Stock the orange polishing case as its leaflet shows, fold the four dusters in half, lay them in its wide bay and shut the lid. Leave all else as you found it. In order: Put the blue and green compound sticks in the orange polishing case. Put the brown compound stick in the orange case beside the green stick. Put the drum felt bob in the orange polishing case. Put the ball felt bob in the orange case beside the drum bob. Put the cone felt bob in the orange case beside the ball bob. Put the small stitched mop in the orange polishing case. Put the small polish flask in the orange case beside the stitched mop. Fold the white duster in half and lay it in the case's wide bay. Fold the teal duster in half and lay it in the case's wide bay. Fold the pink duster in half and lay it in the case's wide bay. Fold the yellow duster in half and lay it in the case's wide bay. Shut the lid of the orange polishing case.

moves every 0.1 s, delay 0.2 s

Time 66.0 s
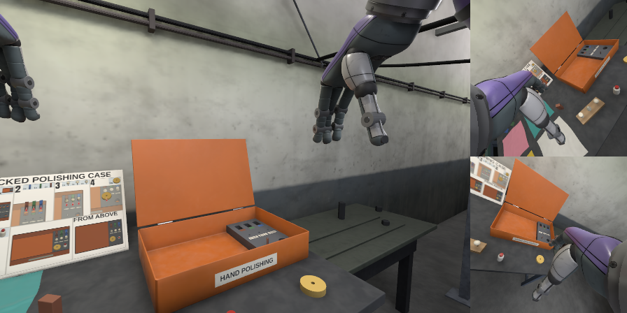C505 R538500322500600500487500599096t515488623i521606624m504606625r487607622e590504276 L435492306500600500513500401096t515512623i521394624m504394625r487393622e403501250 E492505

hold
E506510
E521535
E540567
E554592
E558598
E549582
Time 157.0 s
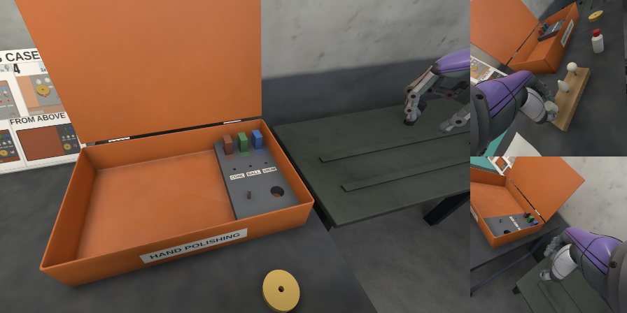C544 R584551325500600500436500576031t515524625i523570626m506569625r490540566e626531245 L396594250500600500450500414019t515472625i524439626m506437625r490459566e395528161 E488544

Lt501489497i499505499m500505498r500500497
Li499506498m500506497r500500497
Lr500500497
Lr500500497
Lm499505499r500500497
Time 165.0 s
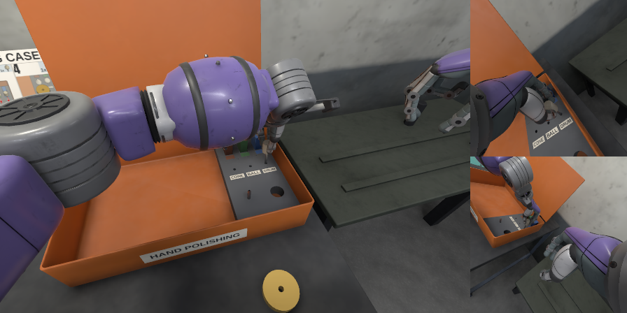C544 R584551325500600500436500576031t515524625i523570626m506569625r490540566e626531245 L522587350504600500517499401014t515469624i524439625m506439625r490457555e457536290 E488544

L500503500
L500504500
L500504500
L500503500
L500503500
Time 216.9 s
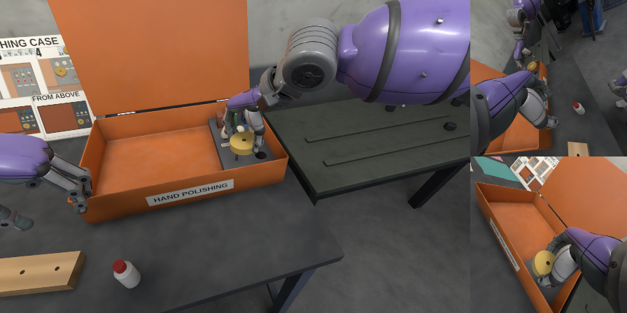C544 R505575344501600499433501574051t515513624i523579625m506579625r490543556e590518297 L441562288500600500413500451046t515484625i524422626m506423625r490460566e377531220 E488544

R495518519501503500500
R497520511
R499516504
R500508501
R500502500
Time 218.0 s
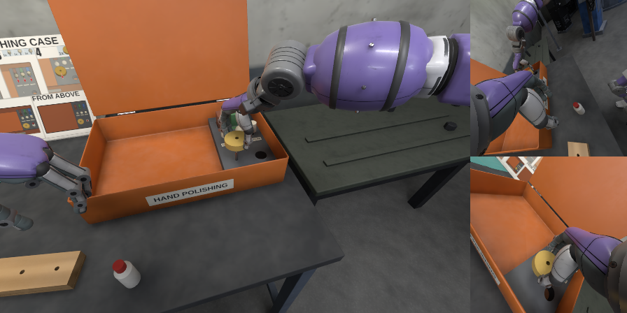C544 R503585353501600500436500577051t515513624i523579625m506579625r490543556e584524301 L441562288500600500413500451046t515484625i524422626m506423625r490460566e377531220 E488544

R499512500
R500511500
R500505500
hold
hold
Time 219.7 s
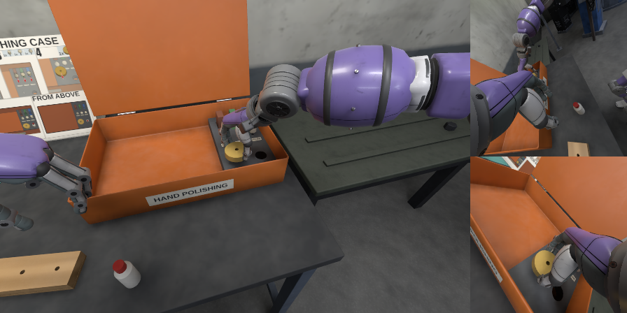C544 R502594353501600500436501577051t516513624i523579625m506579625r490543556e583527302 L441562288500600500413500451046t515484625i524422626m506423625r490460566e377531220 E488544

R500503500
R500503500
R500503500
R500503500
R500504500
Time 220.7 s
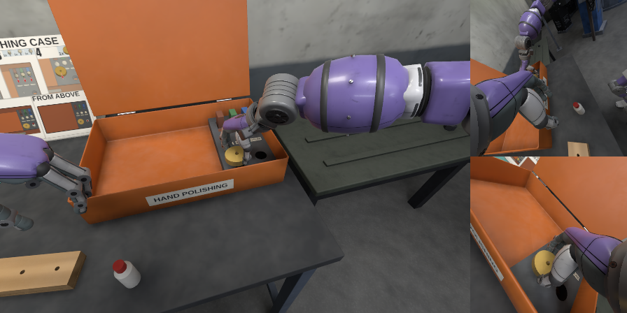C544 R503598353501600500436501577051t516513624i523579625m506579625r490543556e583529302 L441562288500600500413500451046t515484625i524422626m506423625r490460566e377531220 E488544

R500503500
R500504500
R499504499
R499504499
R500499500
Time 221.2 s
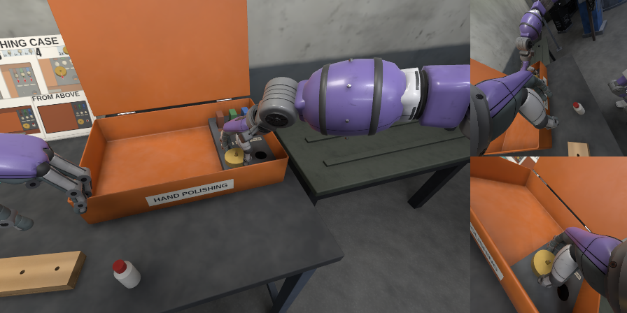C544 R503600354501600500436500577050t514513624i524579625m506578625r490543556e582530302 L441562288500600500413500451046t515484625i524422626m506423625r490460566e377531220 E488544

hold
Rt504517497
R499500499
hold
hold
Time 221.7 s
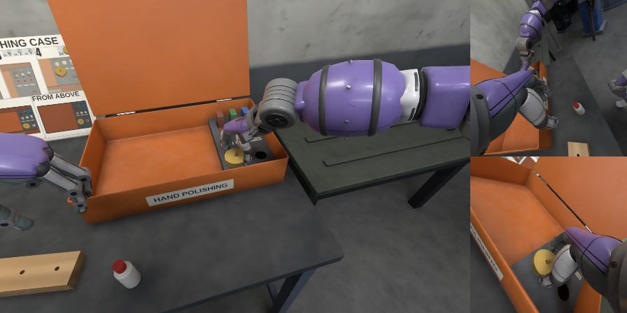C544 R503600354501600500436500577050t514514624i524579625m506578625r490543556e582530302 L441562288500600500413500451046t515484625i524422626m506423625r490460566e377531220 E488544

Rt502512499i499493500m500495499
Rt501504500i500498500m500498500
Rt500499500i500501500m500501500
Rt500499500i500501500m500501500
Rt500499500i500502500m500502500
Rt501499500i500502500m500502500
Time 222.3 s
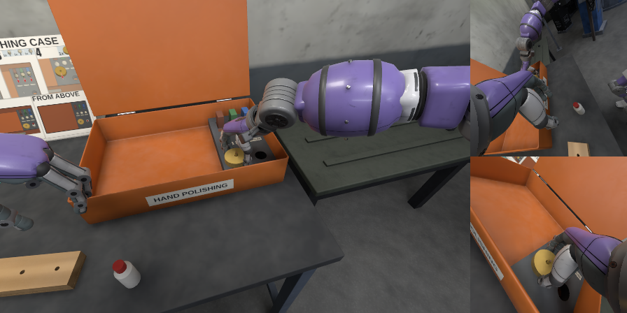C544 R503600354501600500436500577054t514511624i524581625m506580626r490543556e582530302 L441562288500600500413500451046t515484625i524422626m506423625r490460566e377531220 E488544

Rt501496500i500505500m500506500r500499502
Rt501490500i500509500m501512500r500499505
Rt500492500m501509500r500499505
R500500500t500496500m500504500r500499505
Rr500499505
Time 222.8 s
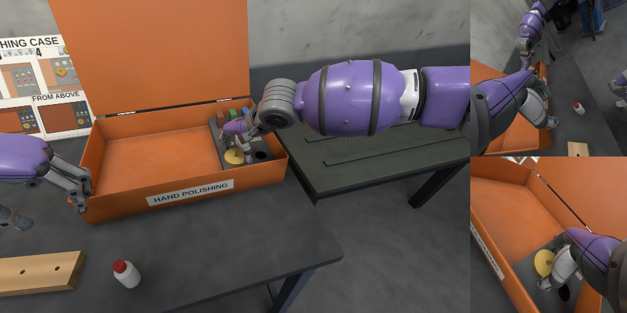C544 R502600353501600500436500577073t515503624i524590626m506591626r490542560e582530302 L441562288500600500413500451046t515484625i524422626m506423625r490460566e377531220 E488544

Rt500501500r500498504
Ri499500500
hold
Rr500500501
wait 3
R500500499
hold
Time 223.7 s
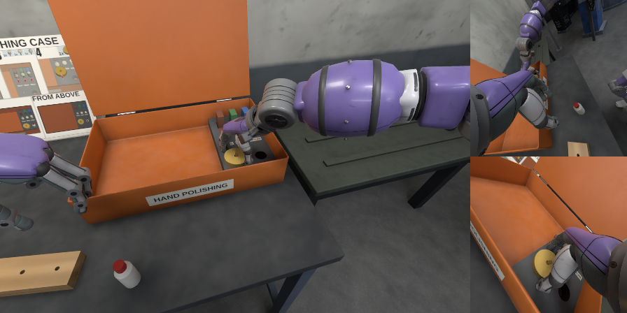C544 R502600353501600500436500577073t515503624i523591625m506591626r490540566e582530302 L441562288500600500413500451046t515484625i524422626m506423625r490460566e377531220 E488544

hold
hold
R500489500
R500477500
R501469500
R503465500
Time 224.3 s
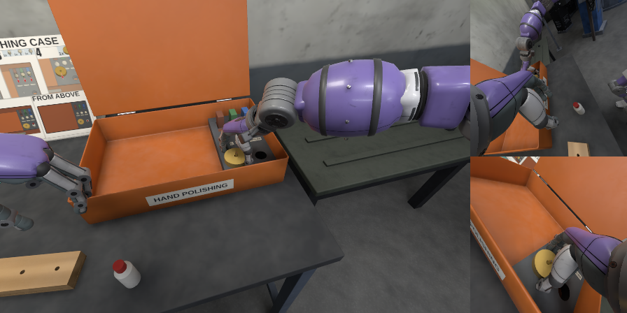C544 R502596353500600500436500577073t515503624i523591625m506591626r490540566e583528302 L441562288500600500413500451046t515484625i524422626m506423625r490460566e377531220 E488544

R506464499e509481494
R512465499
R522470498
R529475497
R534479497
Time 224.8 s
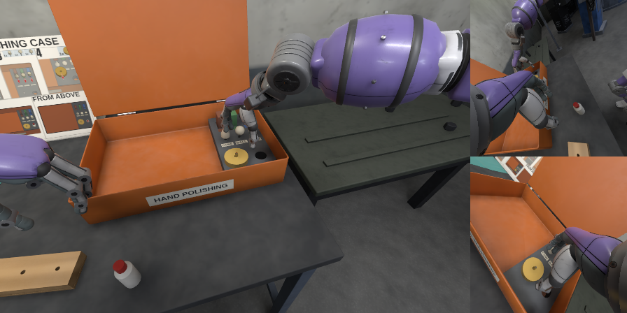C544 R507578353500600500436500577073t515503624i523591625m506591626r490540566e590520298 L441562288500600500413500451046t515484625i524422626m506423625r490460566e377531220 E488544

R538481496
R539485496500500501500
R540487496e526499476
R540490496
R542492495
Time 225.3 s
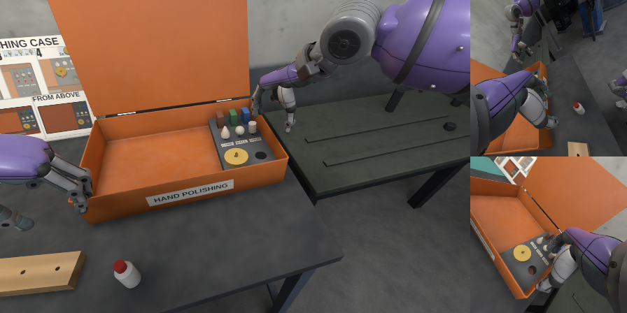C544 R527568351499600500436499577073t515503624i523591625m506591626r490540566e604519286 L441562288500600500413500451046t515484625i524422626m506423625r490460566e377532220 E488544

R543493495
R542494496
R542493496
R542493496
R541494496
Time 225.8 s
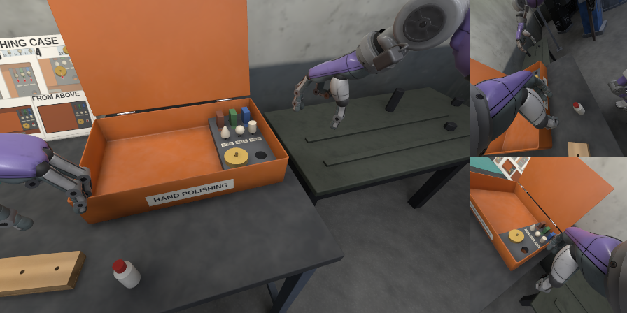C544 R550563348499600501436499577073t515503624i523591625m506591626r490540566e615522273 L441562288500600500413500451046t515484625i524422626m506423625r490460566e377531220 E488544

R538495496
R532495496
R526496497
R514498499
R504499500
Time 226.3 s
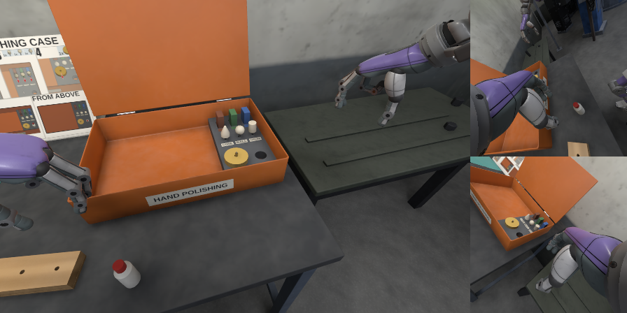C544 R570560345499600500436499577073t515503624i523591625m506591626r490540566e621525263 L441562288500600500413500451046t515484625i524422626m506423625r490460566e377531220 E488544

R500500500
hold
L501501500i500501500
L505509498
L509518496
L512524494
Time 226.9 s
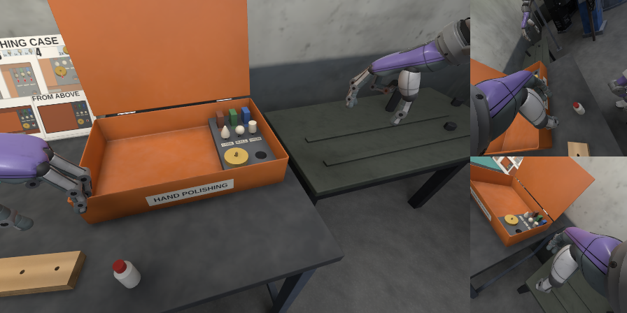C544 R572559345500600500436499577073t515503624i523591625m506591626r490540566e621525263 L441562288500600500413500451046t515484625i524423626m506423625r490460566e377532220 E488544

L515529493
L517531492
L517531492
L514526494
L511521495
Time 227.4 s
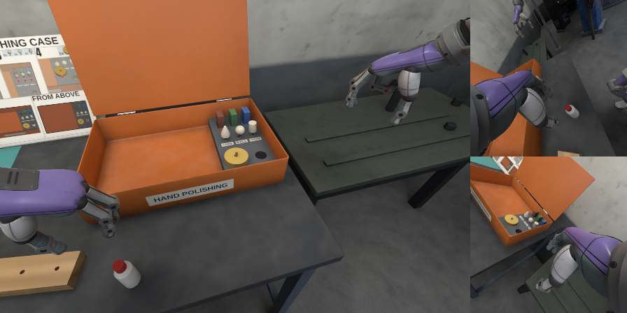C544 R572559345500600500436500577073t515503624i523591625m506591626r490540566e621525263 L449577284500600500413500451046t515484625i524423626m506423625r490460566e377536220 E488544

L506512497
L502504499
hold
hold
L500505500t500497500i500502500m500502500
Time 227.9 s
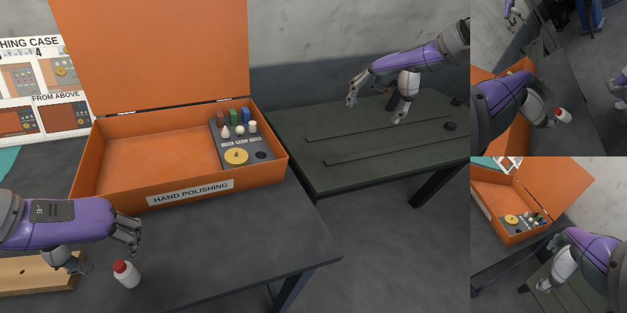C544 R572559345500600500436500577073t515503624i523591625m506591626r490540566e621525263 L453585282500600500413500451046t515484625i524423626m506423625r490460566e378538221 E488544

L500512500t500495499i500503499
L499517500t500498500i500501500
L499519500
L500520500
L500520501500499501500
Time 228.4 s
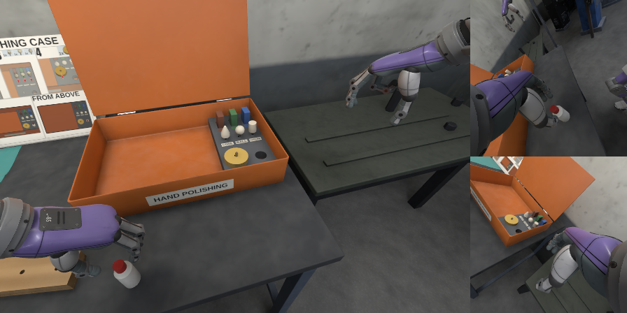C544 R572559345500600500436500577073t515503624i523591625m506591626r490540566e621525263 L453591282500600500413500451041t515481624i524425626m506425625r490460566e378540221 E488544

L500518500
L500514500500500500500
L500508500
hold
hold
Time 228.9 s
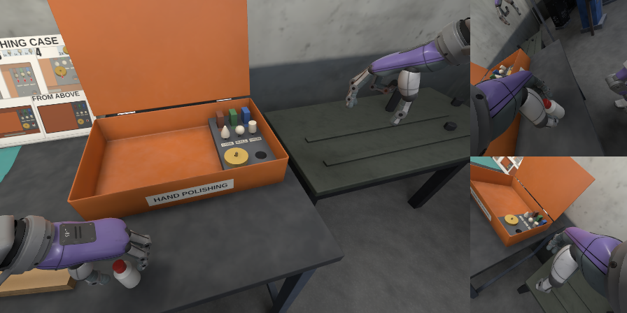C544 R572559345500600500436500577073t515503624i523591625m506591626r490540566e621525263 L453599283500600500413500450042t515481624i524424626m506425625r490460566e378543221 E488544

hold
Lt500495500i500506500m500505500
hold
Lt500495500i500506500m500505500
Lt500495500i500506500m500505500
Lt500496500i500506500m500505500
Lt500495500i500506500m500505500
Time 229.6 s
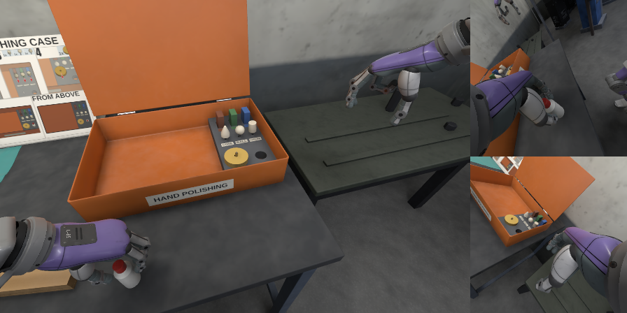C544 R572559345500600500436500577073t515503624i523591625m506591626r490540566e621525263 L453599282500600500413500450030t515476625i524431626m506430625r490460566e378543221 E488544

Lt500500499i500501500m500505500
Lt500498499i500503499m500501500
Lt501491498i499506498m500502499
Lt501484497i499508498m500504498r500500497
Lt502482496i499509498m500506497
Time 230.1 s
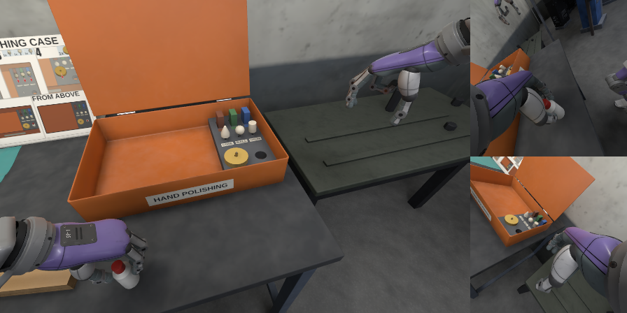C544 R572559345500600500436500577073t515503624i523591625m506591626r490540566e621525263 L453599282500600500413500450025t515475624i524435626m506435626r490460566e378543221 E488544

Lm500507497r500500497
Li498510497r500500497
hold
Lr500500497
hold
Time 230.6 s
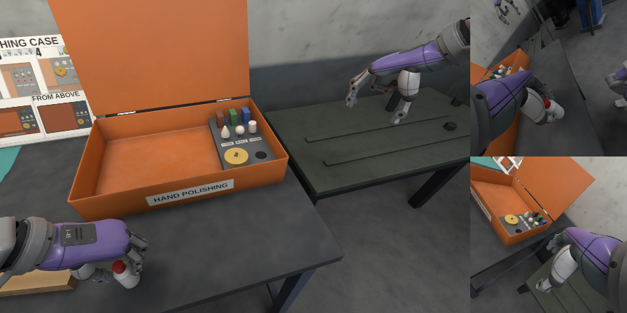C544 R572559345500600500436500577073t515503624i523591625m506591626r490540566e621525263 L453599282500600500413500450022t514473624i524436626m506435625r490460561e378543221 E488544

Lr500499497
L500494501
L499483502e499491501
L499473504r500499499
L500466506
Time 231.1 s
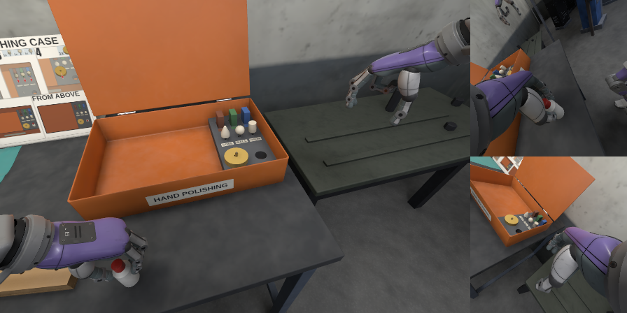C544 R572559345500600500436500577073t515503624i523591625m506591626r490540566e621525263 L453596283500600500413500450022t514473624i524436626m506435625r490459557e378541221 E488544

L504465509500499500500
L508468514500496500500r500499499
L513472520500493500500
L519477526500489500500
L523483529500487500500
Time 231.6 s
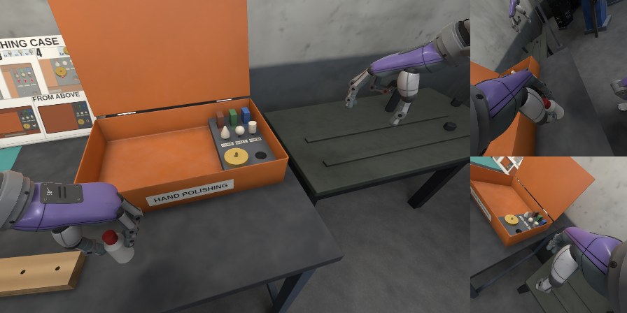C544 R572560345500600500436500577073t515503624i523591625m506591626r490540566e621525263 L456579290500600500416500445022t514473624i524436626m506435625r490457556e379539230 E488544

L525485532500487500500t503483495i498510497e516498544
L526487532500487500500t503482495i498511497m500507497
L527486533501486500500
L527488532501487500500
L528489532501487500500
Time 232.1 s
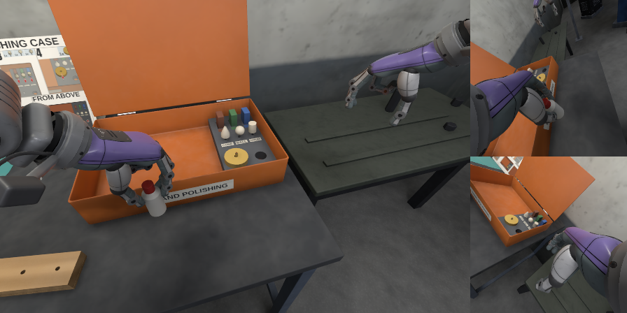C544 R572560345500600500436500577073t515503624i523591625m506591626r490540566e621525263 L469571306500600499433499426022t515473624i524436626m506436625r490457556e389538253 E488544

L528493531501486500500
L529496531501485500500
L530499532500485500500e535494533
L530501531500485500500e536493529
L531501531501485500500
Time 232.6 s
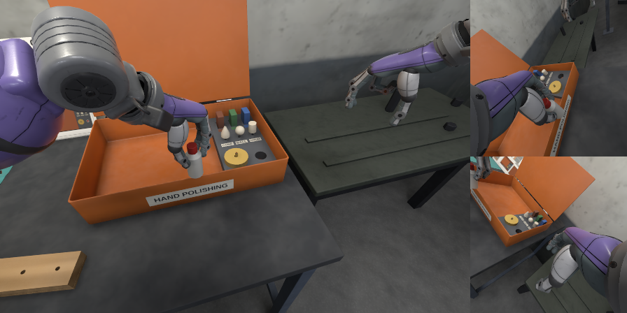C544 R572560345500600500436500577073t515503624i523591625m506591626r490540566e621525263 L485567324500600499455499411022t515473624i524436626m506436625r490457556e407536273 E488544

L531501531501485500500
L531502531501484500500
L530501531501485500500
L531502531501485500500
L529505530501485500500
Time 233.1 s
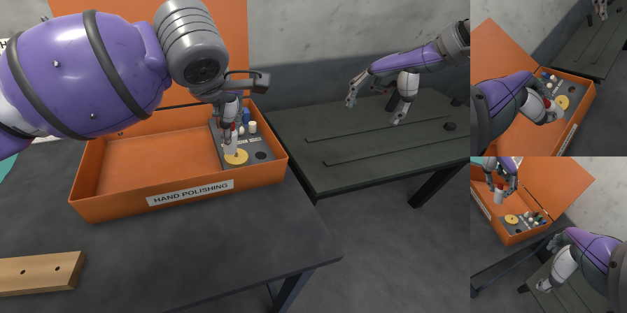C544 R572560345500600500436500577073t515503624i523591625m506591626r490540566e621525263 L503568341500600499483499401022t515473624i524436626m506436625r490457556e430534286 E488544

L527511528501486500500e546497509
L525519525501489500500e540496505
L520525520501492500500e534499503
L513529515501495500500e523507500
L508532510501497500500
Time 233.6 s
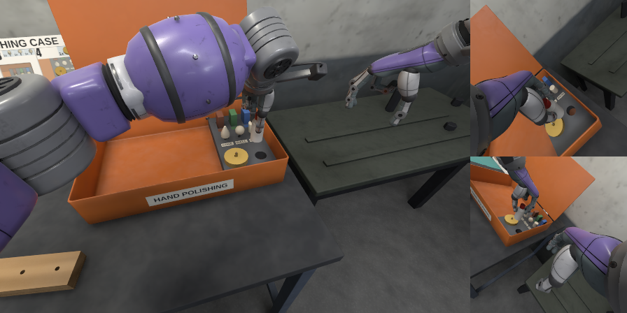C544 R572560345500600500436500577073t515503624i523591625m506591626r490540566e621525263 L517575355500600499506499400022t515473624i524436626m506436625r490457556e454532290 E488544

L504530505
L502522502
L501510500
hold
hold
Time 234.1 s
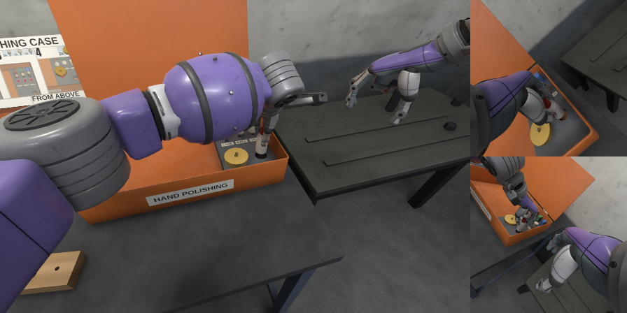C544 R572559345500600500436500577073t515503624i523591625m506591626r490540566e621525263 L520587358500600500509500400022t515473624i524436626m506436625r490457556e459538290 E488544

hold
L500502501
L500504501
L500505500
L500505500
L500505500
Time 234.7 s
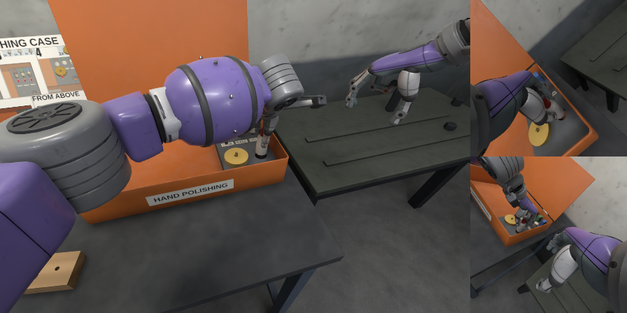C544 R572559345500600500436500577073t515503624i523591625m506591626r490540566e621525263 L520588358500600500509500400022t515473624i524436626m506436625r490457556e459539290 E488544

L500505500
L500505500
L500505500
L500504500
L500504500
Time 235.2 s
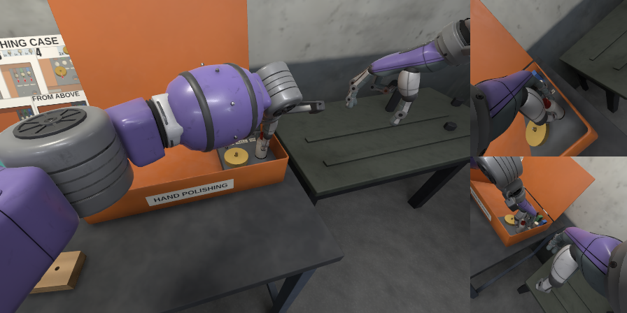C544 R572559345500600500436500577073t515503624i523591625m506591626r490540566e621525263 L520591358500600500509500400022t515473624i524436626m506436625r490457556e459540289 E488544

L500504500
L500505500
L500505500t504482495m499507498
L500505500
L500504500
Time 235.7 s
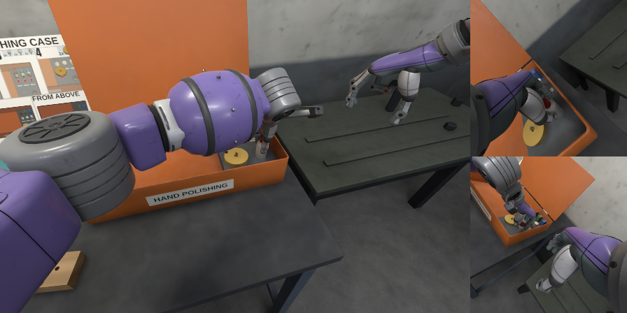C544 R572559345500600500436500577073t515503624i523591625m506591626r490540566e621525263 L520594358500600500509500400022t515473624i524436626m506436625r490457556e460542289 E488544

L500504500
L500504500
L500504500
L500504500
L500504500
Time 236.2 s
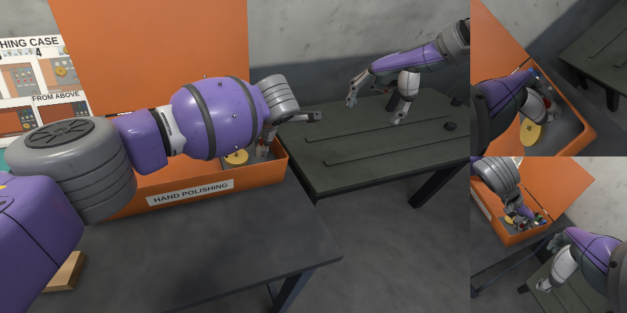C544 R572559345500600500436500577073t515503624i523591625m506591626r490540566e621525263 L520596358500600500509500400022t516473625i524435626m505436625r490457556e460543289 E488544

L500505500t501482495i498512496m501505498
L500505500
L500505500
L500505500
L500500500
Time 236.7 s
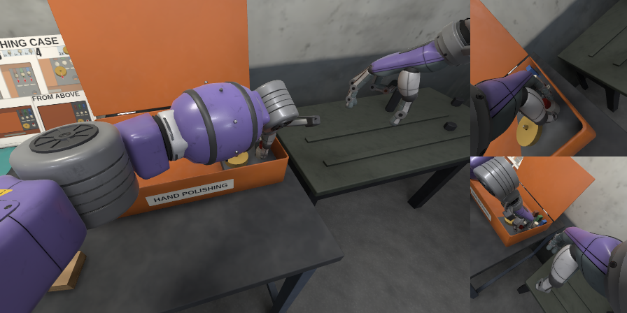C544 R572559345500600500436500577073t515503624i523591625m506591626r490540566e621525263 L520598358500600500509500400022t515473624i524436626m506436625r490457556e460544289 E488544

hold
hold
hold
hold
hold
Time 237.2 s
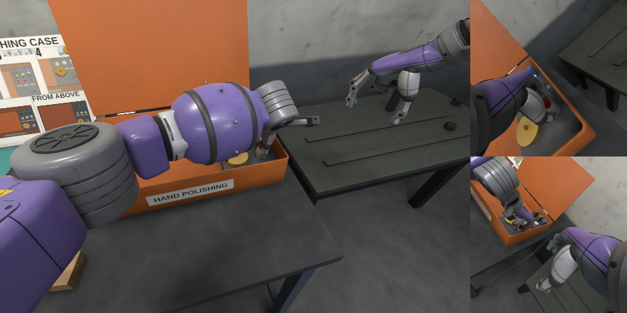C544 R572559345500600500436500577073t515503624i523591625m506591626r490540566e621525263 L520598358500600500509500400022t515473624i524436626m506436625r490457556e460544289 E488544

Lt502486496i498508497m500505498
Lt501495499i499503499m500502499
Lt500501500i500499500m500499500
Lt500501500i500499500m500499500
Lt500502500i500498500m500498500
Lt500502500i500498500m500498500
Lt500505500i500493500m500494500r500501502
Lt500505500i500493500m500493500r500501505
Lt500503500m500495500r500501505
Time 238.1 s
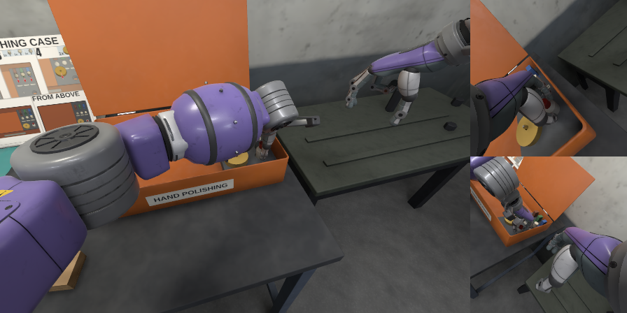C544 R572559345500600500436500577073t515503624i523591625m506591626r490540566e621525263 L520598358500600500509500400031t515477625i524431626m506431625r490457556e460544289 E488544

Lr500501506
Lr500501505
Lr500501504
hold
hold
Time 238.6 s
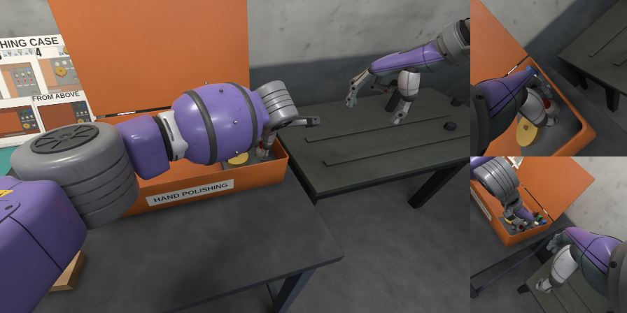C544 R572559345500600500436500577073t515503624i523591625m506591626r490540566e621525263 L520598358500600500509500400039t514480625i524426626m507426625r490460565e460544289 E488544

L500489500
L500478500
L499470499
L497466497
L492468494499501500500
L486470490499502500500e479482502
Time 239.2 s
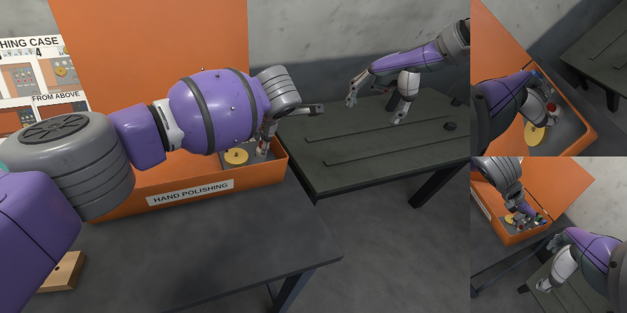C544 R572559345500600500436500577073t515503624i523591625m506591626r490540566e621525263 L519588358500600500509500400039t515480625i524426626m507426625r490460566e458539290 E488544

L479474485500502500500e468480500
L474479481500503500500e461484497
L470482478499503500500
L469484478499504500500
L468485477499504501500
